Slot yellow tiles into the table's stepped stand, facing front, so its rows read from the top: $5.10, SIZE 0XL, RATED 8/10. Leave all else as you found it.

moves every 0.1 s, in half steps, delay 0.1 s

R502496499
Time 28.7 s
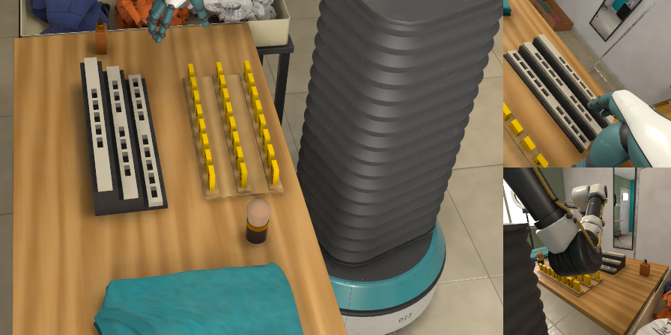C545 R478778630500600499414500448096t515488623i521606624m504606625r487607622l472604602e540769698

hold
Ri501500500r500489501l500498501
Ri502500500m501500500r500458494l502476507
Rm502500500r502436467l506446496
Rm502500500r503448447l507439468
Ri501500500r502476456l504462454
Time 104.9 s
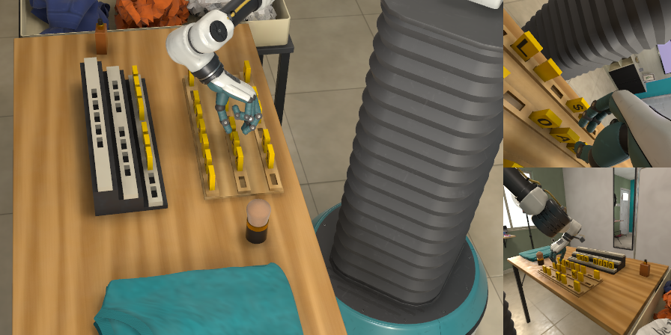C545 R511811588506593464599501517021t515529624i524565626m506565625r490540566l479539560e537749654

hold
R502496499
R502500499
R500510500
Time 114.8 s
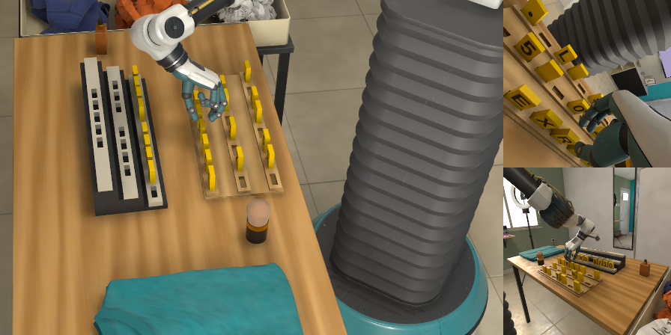C545 R492811597507593464598500518021t515529625i523565626m506565626r490540566l479539559e528743647

R502498499
R499506498
R499516498t500506500i500494500m500494500
R500524500
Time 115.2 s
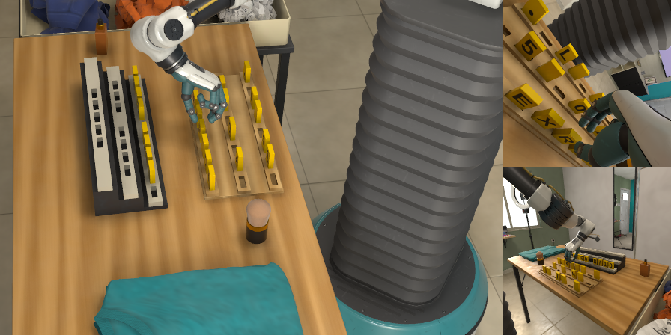C545 R492813597507593465598500518021t515529625i523565626m506565626r490540566l479539559e529743646

R502526499t500506500i500494500m500494500
R502520499501500502500t500506500i500494500m500494500
R502512501t500503500i500494500m500494500
Rt501503499i500498499m500498499
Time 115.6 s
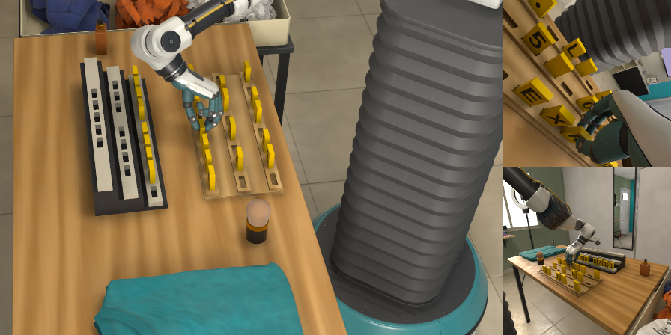C545 R492818597506593465598500518008t515535625i524558626m506558626r490540566l479539559e529744642

Rt501509497i499497498m500498498r500500499l500500499
Rt502515495i499496498m500496497r500500497l500500497
Rt502515495i499494498m500495497
Ri499492497m500493496r500500497
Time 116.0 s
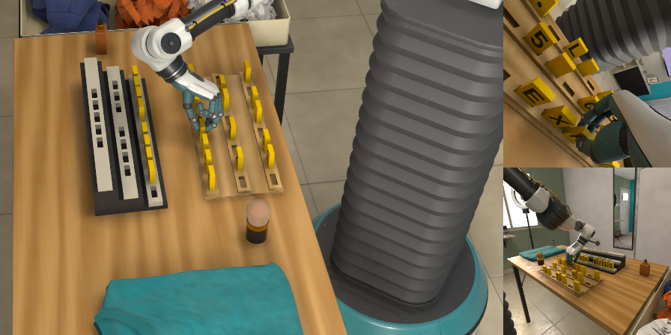C545 R492819597506593465598500518007t515536624i524558626m506558626r490540564l479539558e530744641

R504488499r500500497l501501498
R504478499m499493497l501501498
R502462499r500500497l501501498
R502450501i498493498r500500497l500500498
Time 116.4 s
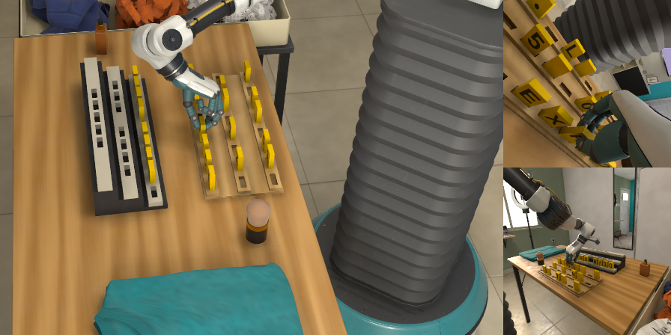C545 R492817597506594465598501518006t515536624i524557625m507557625r490540561l479540555e529744643

R502452501
R502468499500506500500r500501497l500500498
R497480488499522498500
R492484477500544500500
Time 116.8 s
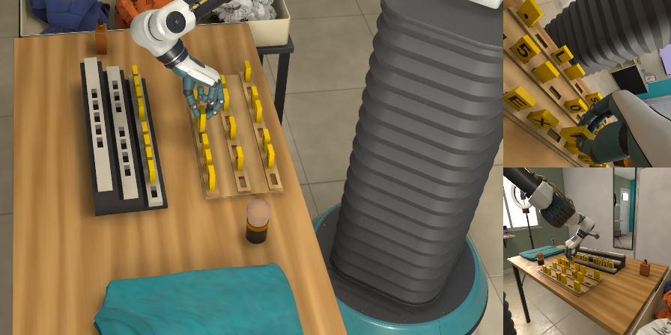C545 R492809597505594465599501515006t515536624i524558626m506557625r490540558l479540553e528742649

R485482458498576501500r499501499l500501499
R480480447498602501500
R482478445498606501500
R485478448498598501500r500502499
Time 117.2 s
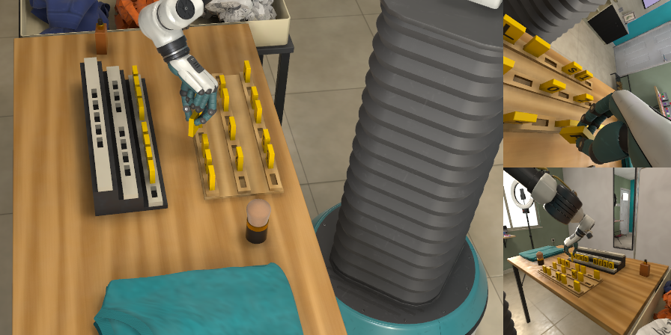C545 R487806588485594469591501458006t515536624i524557626m506557625r490541556l478541551e527739660

R483480451498588501500
R481482451498586501500
R483484451498584501500
R483482451499582502500
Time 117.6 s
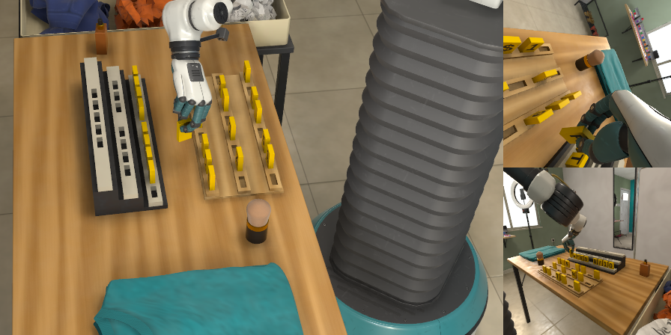C545 R483803580470594482555501416006t515536624i524557626m506557625r490543556l478541551e531740667

R481482451499582502500
R481482451499582502500
R479482452501584502500
R477482450501586502500
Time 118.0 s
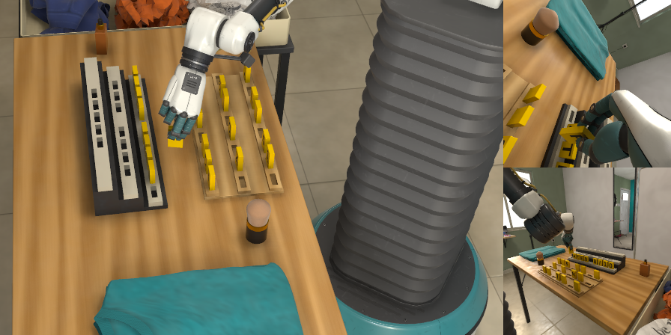C545 R479799570466594503492500400006t515536624i524557626m506557625r490543556l478541551e543752657

R476482448501592502500
R473482445502596501500
R473480445503596503500
R476478446503592503500
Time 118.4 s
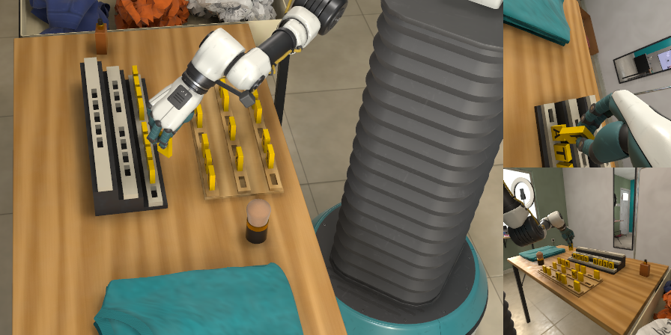C545 R473796560475594524433501426006t515536624i524557626m506557625r490543556l478541551e552759630

R480480456502580501500
R485482465501564502500
R490488476501544502500
R497496488501524502500
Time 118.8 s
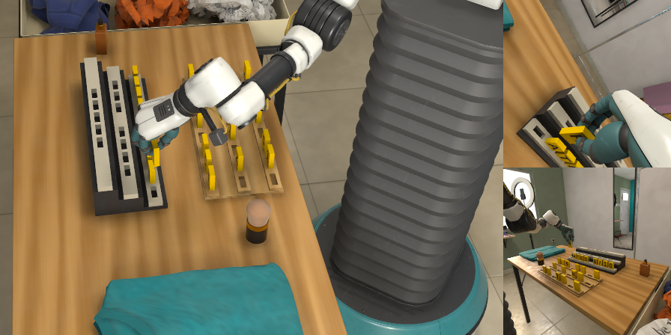C545 R469794551490594534404501470006t515536624i524557626m506557625r490543556l478541551e552750604

R501512496501510502500
R502538501
R502558501
R502574501
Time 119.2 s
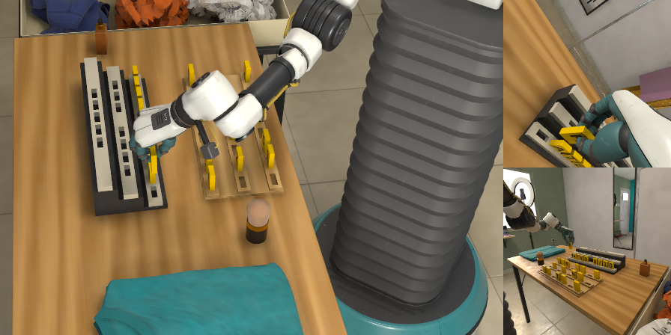C545 R469799551492593535403500478006t515536624i524557626m506557625r490543556l478541551e551746599

R502566499
R502544499500500500500
R502518499
R504504501
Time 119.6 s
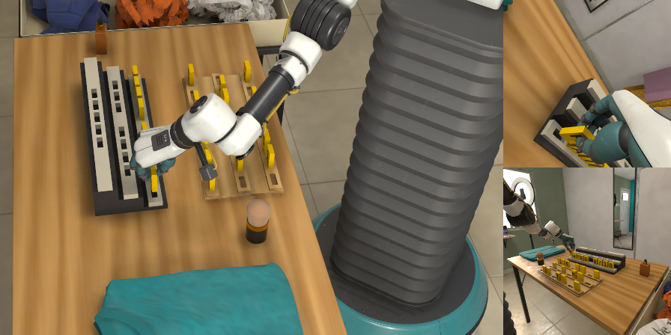C545 R469811550492593535403500478006t515536624i524557626m506557625r490543556l478541551e550743596

hold
Ri498492497m500494498
R502496501
R502498501498500501500
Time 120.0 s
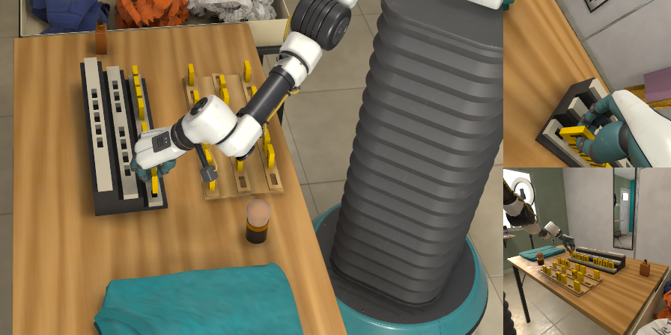C545 R469812550492593535403500478006t515536624i523557626m506557626r490543556l478541551e550743595

R503502503496500501500
R503506505496500501500
R503506503497500503500
R502504501
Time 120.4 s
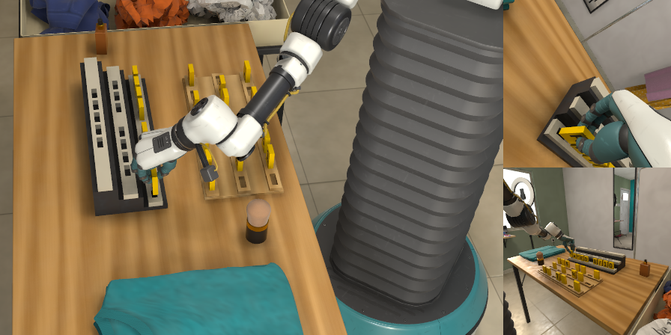C545 R469813551492594533403499478006t515536624i523557626m506557626r490543556l478541551e550744596

R502504501
R502504501
R502506501
R502506499
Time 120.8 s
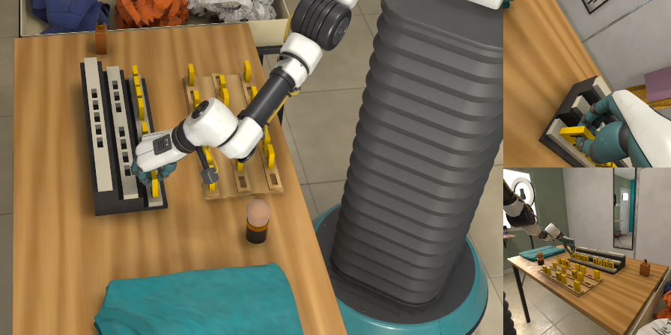C545 R469815551491594532403498478006t515536624i523557626m506557626r490543556l478541551e550744596

R502506501
R502506501
hold
hold
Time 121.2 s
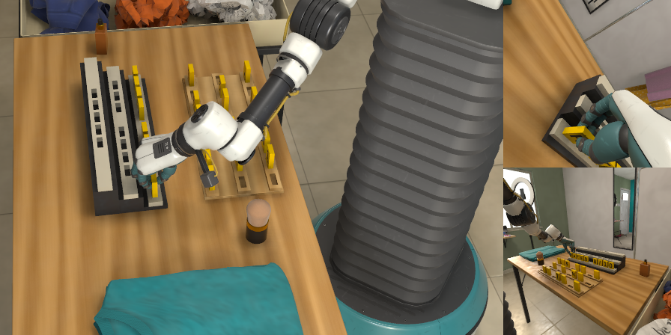C545 R469817551491594532403498477006t515536624i523557626m506557626r490543556l478541551e549742595

R504496501
hold
hold
hold
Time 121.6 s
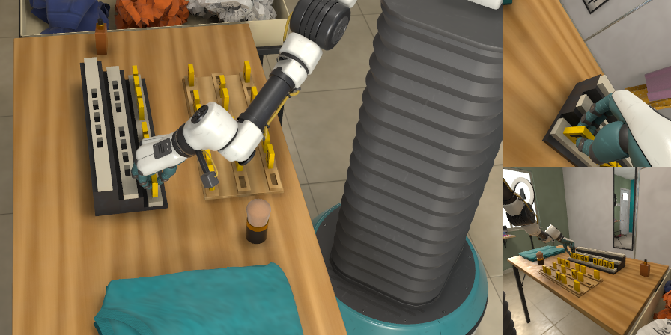C545 R469818551491594532403498478006t515536624i523557626m506557626r490543556l478541551e549742595

R502498501t501509497i500495498m500496498
Rt500502500i500499500m500499500
Rt500498500i500502500m500502500
Rt500497500i499504500m500504500
Rt500495500i500505500m500506500r500499501l500500501
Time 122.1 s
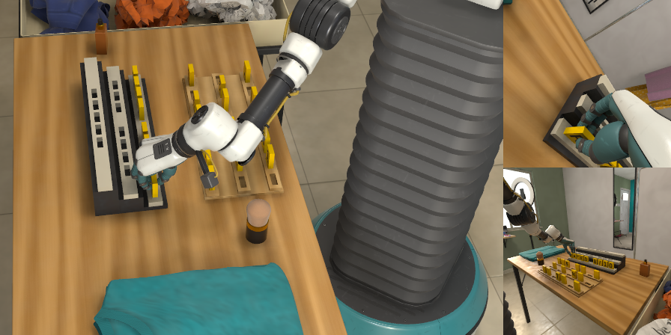C545 R469818551491594532403498478010t515534625i523559626m506559626r490543556l478541551e549742595

R502494501t500496500i500504500r500498504
R502486501m500502500l501498505
R502478501t500498500i500502500m500502500r500499507l500499503
R502466501r500499505l501497504
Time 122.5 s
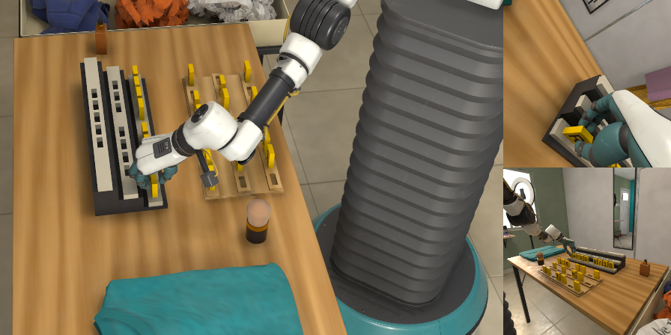C545 R469817551491594532403499478018t515530625i523563626m506564626r490541559l479540554e549742595

R502458501r500500504l501498503
R504464501r500500502l501499503
R505478503500496500500r500500502
R511490512499486498500m500500499
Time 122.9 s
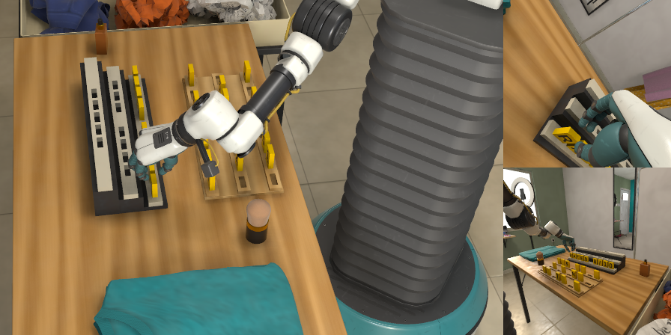C545 R469810551491594532403498477021t514529625i523565626m506565626r490541565l479538558e551745598

R517494525498476499500l500500501
R526494537496462499500
R532494545495452497500
R541494554495442497500l500501501
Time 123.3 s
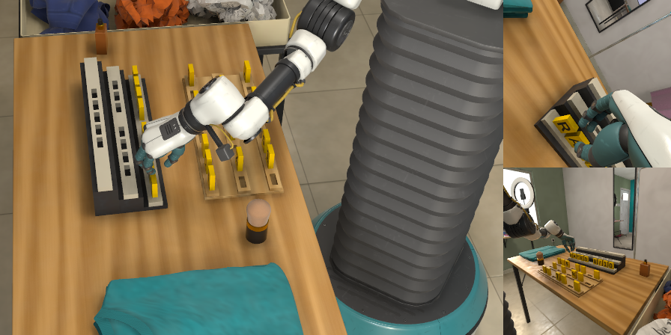C545 R473810556486595528410499457021t514529625i523565626m506565625r490540566l479538559e554754610

R542490557493434496500
R548492564494426493500
R548490566494424493500
R548492566496424493500
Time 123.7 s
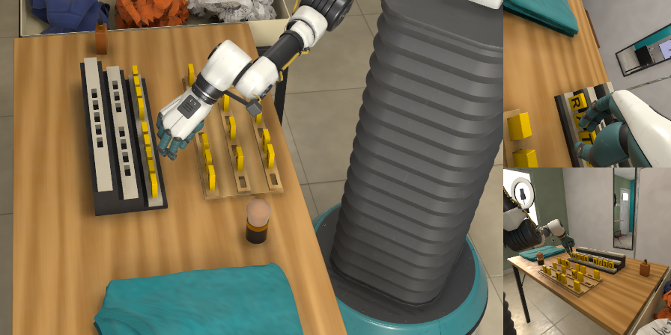C545 R481809569479596515440499420021t514529625i523565626m506565625r490540566l479539560e557761638

R546492565496424493500
R543492561497426490500
R542492559499430490500
R542492557499430490500
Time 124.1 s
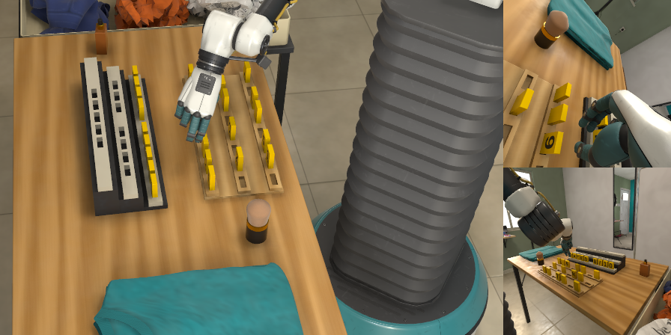C545 R489808580478598503484500401021t514529625i523565626m506565625r490540566l479539560e548752667

R541494562501428489500
R541492564504426491500
R542492566504422491500
R545492571506414490500
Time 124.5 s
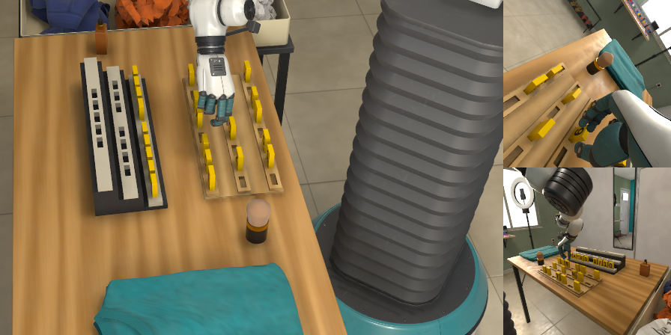C545 R500807595486599494542500409021t514529625i523565626m506565625r490540566l479539560e533732682

R555490583508400492500
R563490591512388491500
R566490596514382492500
R563490591513388495500
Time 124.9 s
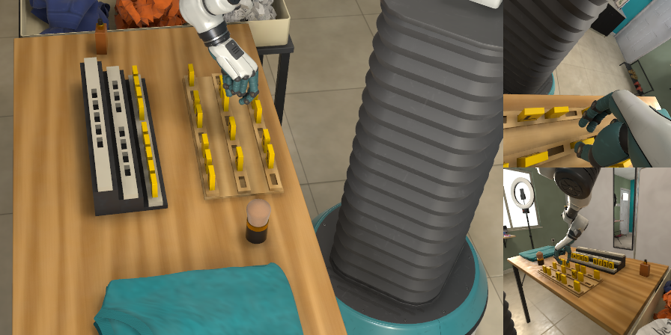C545 R512806612497600494592501461021t514529625i523565626m506565625r490540566l479539560e526722683

R548494574512412499500
R531502550510442499500
R514516523506470500500
R504526507
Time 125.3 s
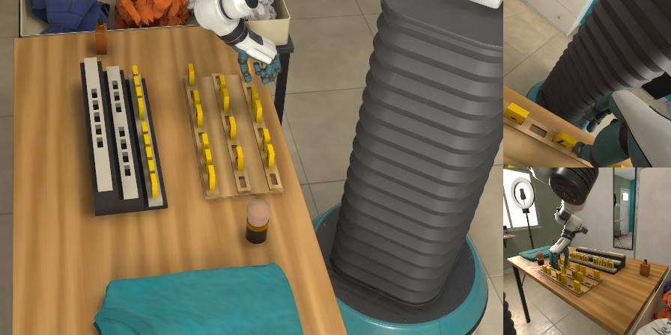C545 R521806626500600498599500513021t514529625i523565626m506565625r490540566l479539560e529726684

R500524500
R499514498
R499506498
R499500498
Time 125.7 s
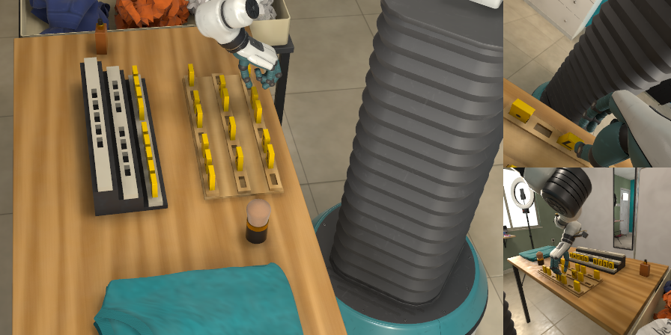C545 R522811627500600499598500518021t514529625i523565626m506565625r490540566l479539560e534733682

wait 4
R499498498
hold
hold
R499508496
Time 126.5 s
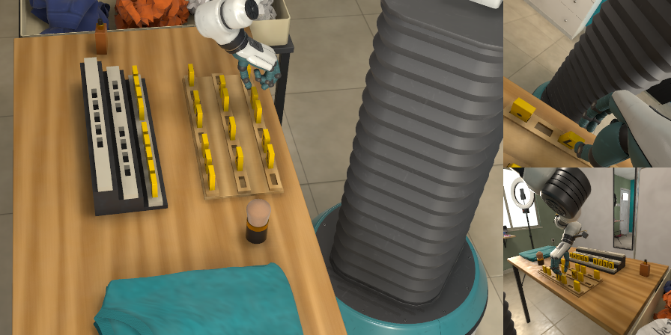C545 R521811627500600500598500518021t514529625i523565626m506565625r490540566l479539560e535734682

R498518494502500499500t501506499i500494499m500496500
R501526496
R501526498t500506500i500494500m500496501
R501520498t500504500i500496500m500495500
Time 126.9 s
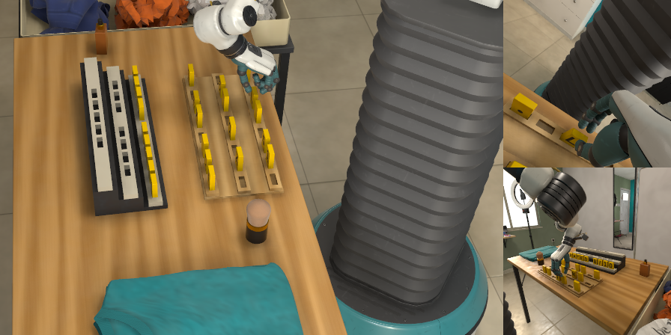C545 R521815626500600500598500518013t515533624i523560625m506562625r490540566l479539560e538739679

R501510498t500503500i500496500m500495500
R500504500t500499500i500499500m500494500
Rt500504499i500498499m500499499
Rt501509497i499496498m500498498r500500499l500500498
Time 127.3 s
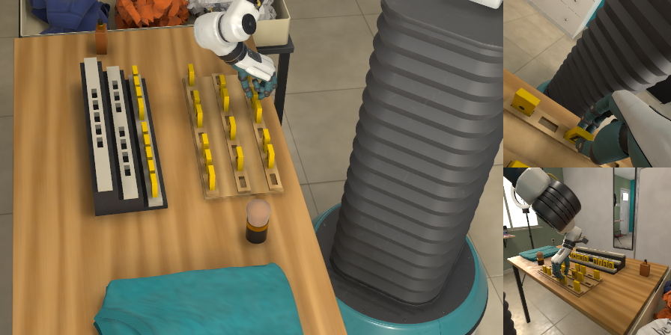C545 R521818626500600500598500518009t515534625i524557626m506558626r490540566l479539560e540742677

Rt502515495i499494498m500497497r500500497
R501496498m500495497l501500497
R501488498r500500497
R501476498i499493498r500500497l501501497
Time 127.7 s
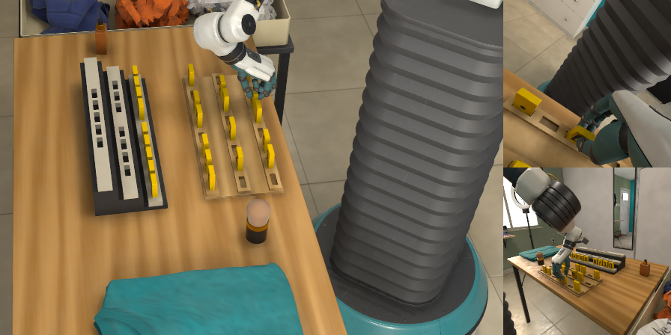C545 R521818626500600500598500518007t515536624i524558625m507558625r490540563l479539558e540742677

R495448497500504500500
R486422493500514500500r500500497l500500498
R460410481504542499500r500500497l500500498
R432418470506570498500
